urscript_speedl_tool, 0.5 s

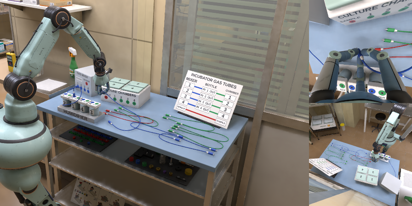R -288 781 1823, -1 94 34, 46 31 -83, 8, tips 0 -14 145, 9 5 145, -11 6 146. Base. Camera 897, 2 42 91, 100 -5 0

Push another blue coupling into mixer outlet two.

speedl(in_tool([-0.076, -0.203, 0.065, 0.11, 0.34, 0.50]), a=5)
rq_move(241)
set_thumb([0.000, 0.000, 0.000])
set_index([-0.002, 0.000, -0.001])
set_middle([0.002, 0.000, -0.002])
set_base([0.000, 0.000, 0.000])
